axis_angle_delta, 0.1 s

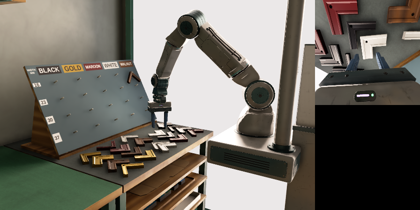R 536 -6 48, 0 -1 -100, 63 77 0, 52. Camera -277 1203 449, 55 -81 -20, -82 -57 1

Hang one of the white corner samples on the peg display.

position: 0.0 -0.1 -1.3; rotation: -0.10 -0.93 -0.36 0.1
